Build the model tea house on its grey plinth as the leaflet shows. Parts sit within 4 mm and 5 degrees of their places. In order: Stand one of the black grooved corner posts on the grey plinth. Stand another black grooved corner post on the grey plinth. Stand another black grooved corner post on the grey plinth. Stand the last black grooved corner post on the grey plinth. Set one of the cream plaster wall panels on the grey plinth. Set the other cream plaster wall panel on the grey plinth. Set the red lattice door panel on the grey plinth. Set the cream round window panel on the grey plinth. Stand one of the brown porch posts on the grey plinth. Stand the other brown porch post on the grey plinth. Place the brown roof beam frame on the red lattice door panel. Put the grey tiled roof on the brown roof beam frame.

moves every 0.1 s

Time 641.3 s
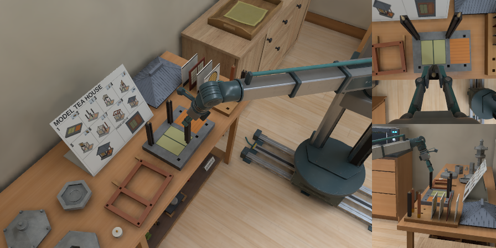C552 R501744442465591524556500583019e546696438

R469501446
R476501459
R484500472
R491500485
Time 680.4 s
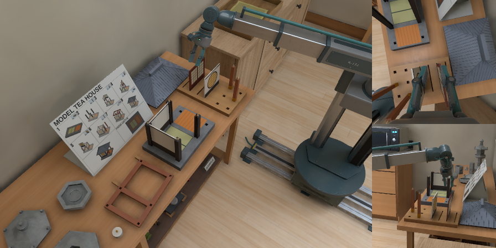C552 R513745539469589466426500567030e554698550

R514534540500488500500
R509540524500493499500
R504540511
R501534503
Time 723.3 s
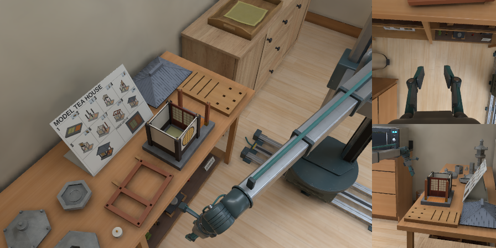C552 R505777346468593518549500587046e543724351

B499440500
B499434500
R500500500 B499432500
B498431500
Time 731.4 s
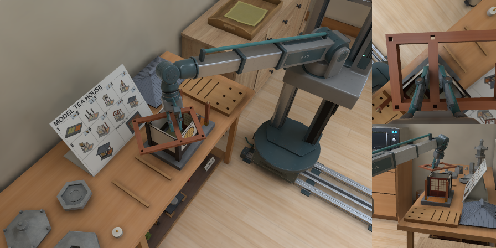C552 R491741435512593466405500468020e507692465

R512502532500475500500
R511502533500475500500
R510502533500476500500
R509502534500476500500
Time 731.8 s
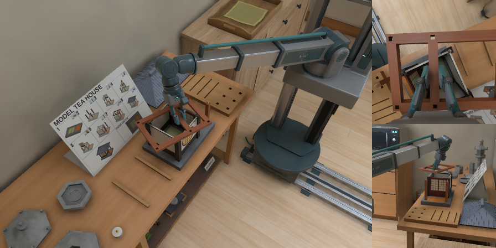C552 R495742446521593470418500443020e506693472

R507502536500476500500
R505502539500476500500
R503502543501479500500
R501502544501483500500
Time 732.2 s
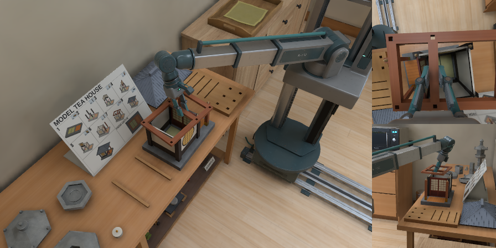C552 R497742458528593477436500423020e505694480

R500502538500489500500
R500501528
R500501516
R500500507
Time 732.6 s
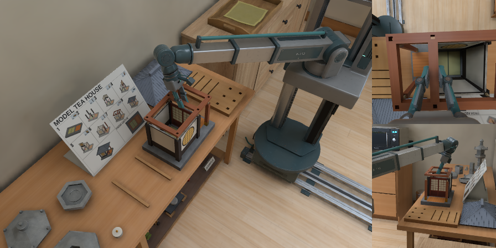C552 R498743469530593479444500417020e504694488

hold
hold
hold
R500504500
R499508499
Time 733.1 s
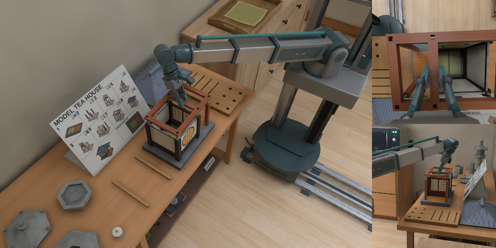C552 R498743469530593480444500417020e504694488

R499513499
R499514500
R500515500
R500513500
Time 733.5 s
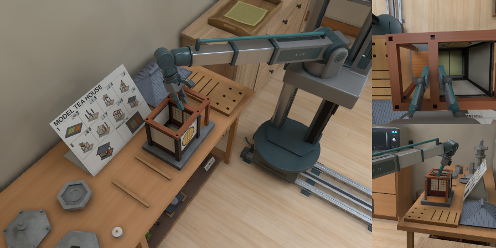C552 R497748469530593480444500417020e504698488

R500511500
R500509500
hold
hold
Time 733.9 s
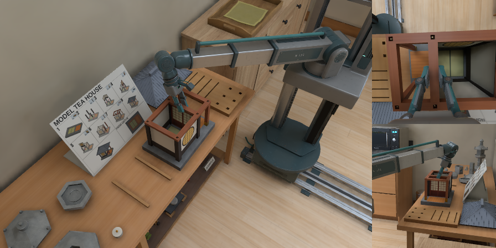C552 R497751469530593480444500417020e504701488

hold
R500502500500500500527
hold
hold
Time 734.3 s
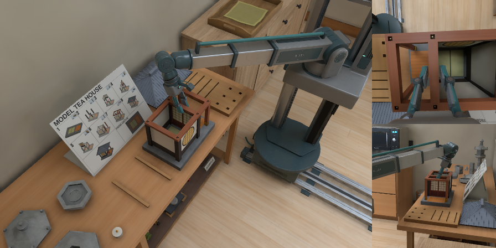C552 R497751469530593480444500417033e504701488

hold
hold
hold
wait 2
R500493500
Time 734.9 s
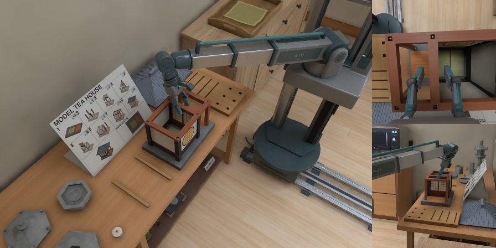C552 R498751469530593480444500417047e504702488

R500486500
R500474501
R499467503500501500494
R496469511500505500500
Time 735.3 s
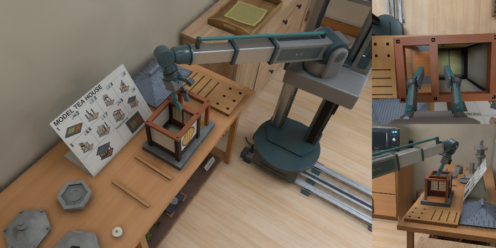C552 R497743470530593479444500417046e504696488

R492477520500510500500
R489488528499516500500
R488495532499521500500
R487501533499524500500
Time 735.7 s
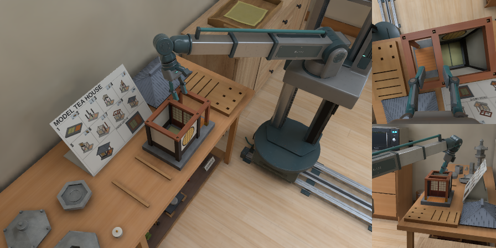C552 R494739479525593474430499429041e503691497

R487503533499525500500
R487504533499525499500
R487505533499525500500
R487505533499525500500
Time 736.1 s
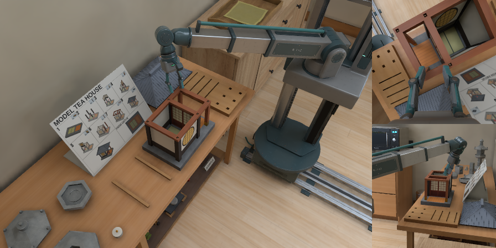C552 R490740490517593466412499452041e504692511

R487505533499526500500
R486505533499526500500
R486505533499526500500
R486504533499525500500
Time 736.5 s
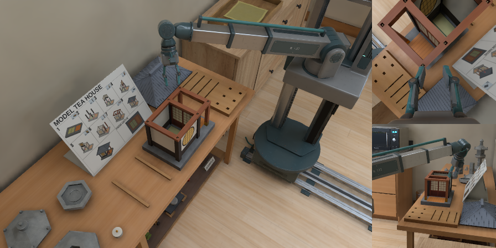C552 R485742500507592461402499480041e506694523

R487504533499525500500
R487504534499525500500
R487505534499525500500
R487505534499525500500
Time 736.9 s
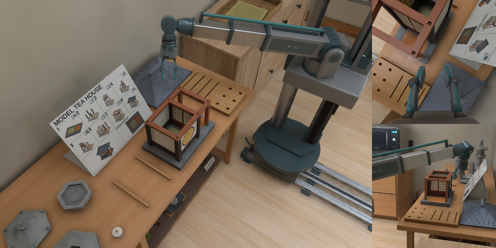C552 R481743512495591460400499508041e508695534

R486505533499525500500
R486505533499526500500
R487505534499526500500
R487505536499525500500
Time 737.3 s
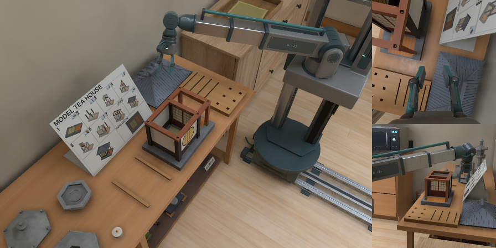C552 R477745523484591462407499537041e510697542

R486505538499524500500
R482507547499519500500
R478510556499513500500
R476515564
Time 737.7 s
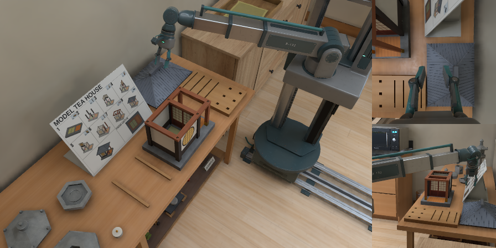C552 R471747539477590464417500555041e510699554

R475519565
R478526557
R483532547
R489531531
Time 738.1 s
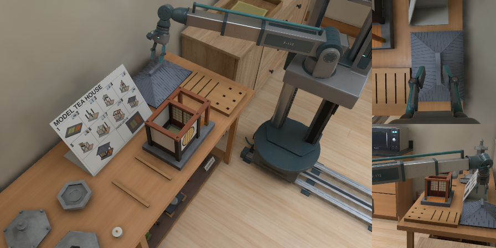C552 R464756557476590464417500556041e503706571

R494525517
R498515506
hold
hold
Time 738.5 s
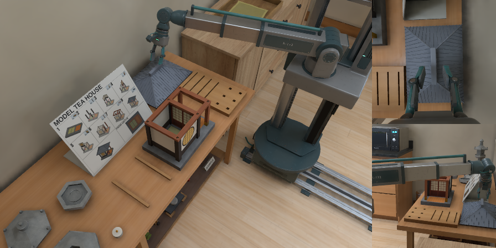C552 R464761560476590464417500556041e501711575

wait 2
R499503499
R499506498
R498512496
R498517495
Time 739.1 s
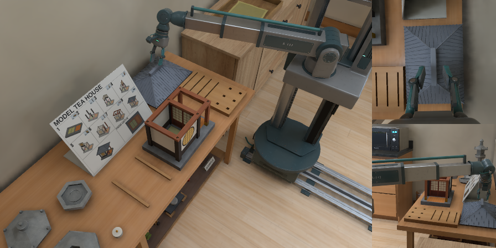C552 R463763560476590465417500556041e501713574

R498521495
R498522497
R499519498
R500514499
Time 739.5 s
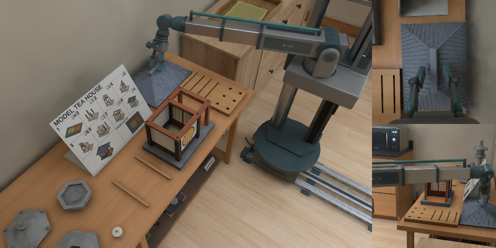C552 R463770558476590465417500556041e501719573

hold
R500503500
hold
R500500500500500500460
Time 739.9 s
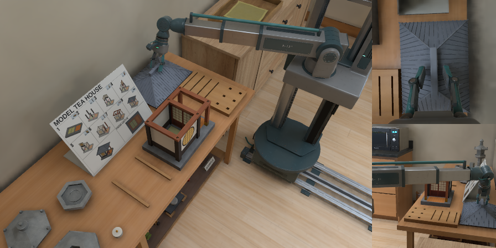C552 R463772558476590465417500556041e501720573

R500500500
hold
hold
hold
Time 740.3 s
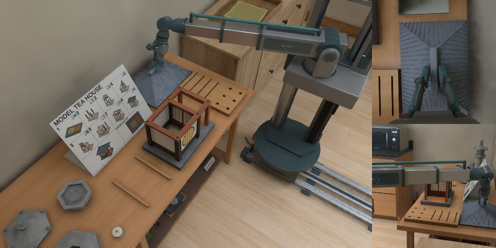C552 R463772558476590465417500556016e501720573

hold
hold
hold
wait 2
R500494500
